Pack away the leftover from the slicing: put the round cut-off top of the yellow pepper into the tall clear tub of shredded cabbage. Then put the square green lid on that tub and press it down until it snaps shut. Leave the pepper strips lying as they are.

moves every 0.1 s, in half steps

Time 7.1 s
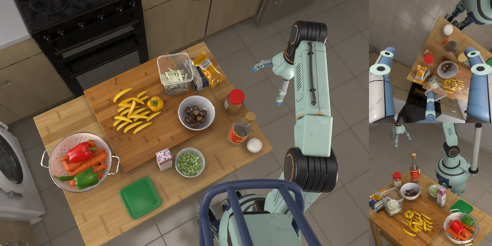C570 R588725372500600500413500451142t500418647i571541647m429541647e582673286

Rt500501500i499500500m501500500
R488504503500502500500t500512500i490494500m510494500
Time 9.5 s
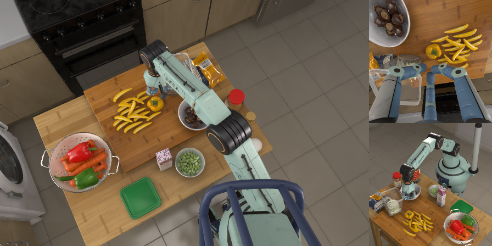C570 R485775385500600500402501522006t500484644i507504642m493504642e541704319

R463582504501508502500
R479582502
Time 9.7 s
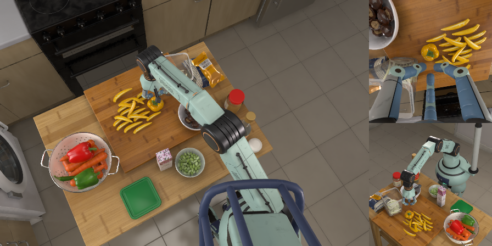C570 R481783385500600500403500524021t500481646i516509646m484509646e538709321

R492582501t500498501
R498568501
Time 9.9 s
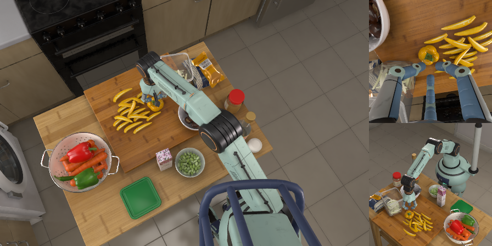C570 R481792385500600500403500524025t500480647i518510647m482510647e537711322

R500550500
R500528500
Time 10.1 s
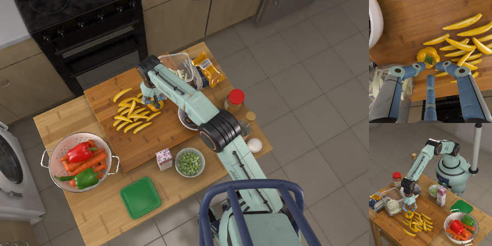C570 R481797385500600500403500524025t500480647i518510647m482510647e536713323

R500512500500502500500
hold
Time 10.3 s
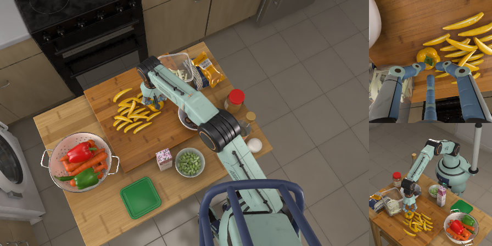C570 R481797386500600500403500525025t500480647i518510647m482510647e536713323

hold
R500502500t500502500i499499500m501499500
R501520504t500503499i496498499m504498499
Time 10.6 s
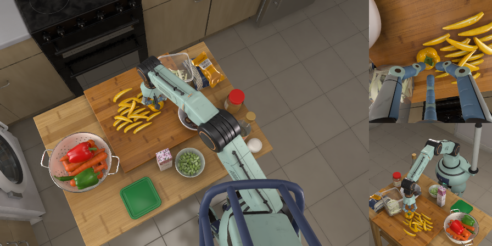C570 R481798386500600500403500525025t500480647i518510647m482510647e536713323

R500540506t500507497i491495496m509495496
R500546506t500501500i499500500m501500500
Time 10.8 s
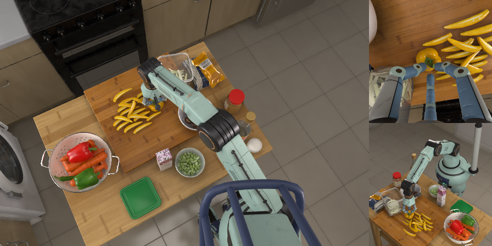C570 R481802386500600500403500525017t500483646i514508646m486508646e535715324

R500542504t500498501i502501501m498501501
R501532502
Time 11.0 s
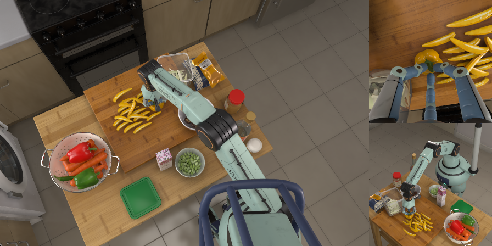C570 R481806387500600500403500525017t500483646i514509646m486508646e535717325

R500522500
R500518500
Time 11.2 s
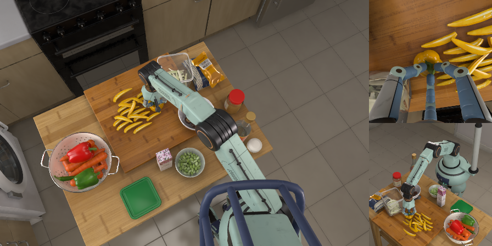C570 R481807387500600500403500525019t500482646i515509646m485509646e535718325

Rm498501501
Ri502501501
hold
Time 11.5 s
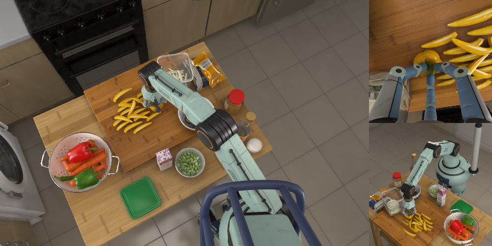C570 R481808387500600500403500525019t500482646i515509646m485509646e535718325

Rt500503501i498499501m502499501
R500514500
R500512500t500504501i497498501m502498501
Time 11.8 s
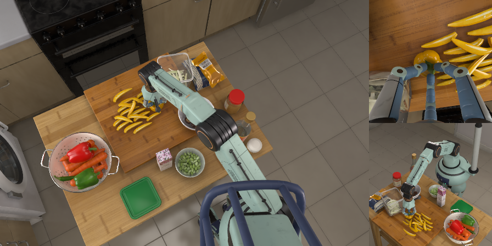C570 R481807387500600500403500525017t500484646i514509646m486508646e535718325

R498512501t500505500i501500500m503498500
Rt500505500m503498500
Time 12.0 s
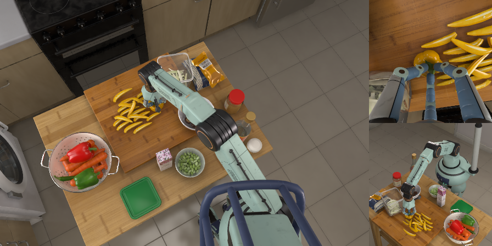C570 R481807387500600500403500525014t500486647i514509647m488507646e535718325

Rt500499500m504498500
R498512501t500501500i499499500m500499500
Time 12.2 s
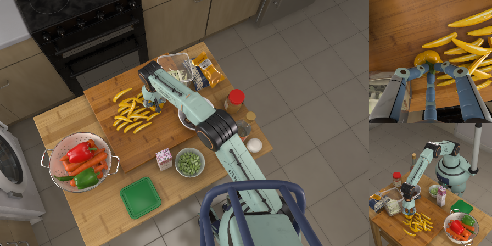C570 R481807387500600500403500525013t500488647i515509646m489507646e535718325

Rt500504498i494497498m503498498
Rt500506498i492496497m505497497
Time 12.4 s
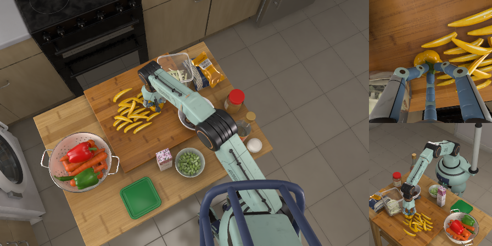C570 R481807387500600500403500525012t500487646i515508646m489506646e535718325

Rm506497497
Rt500506497i492495496m507496496
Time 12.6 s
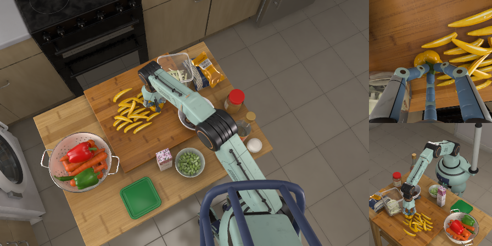C570 R481807387500600500403500525011t500489646i514508646m489506646e535718325

R498508501
R498504501
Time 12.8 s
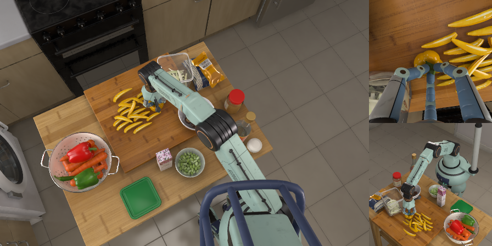C570 R481807387500600500403500525010t500489646i514508646m490506645e535718325

R498502501
R498500501
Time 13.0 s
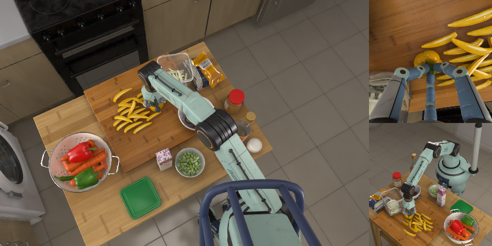C570 R481807387500600500403500525010t500489646i514508646m490506645e535718325

hold
R500498500t500505498i492496496
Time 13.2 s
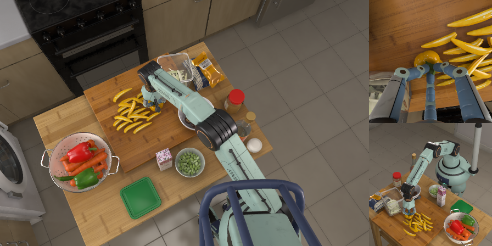C570 R481807387500600500403500525010t500489646i514508646m490506645e535718325

hold
R501496502
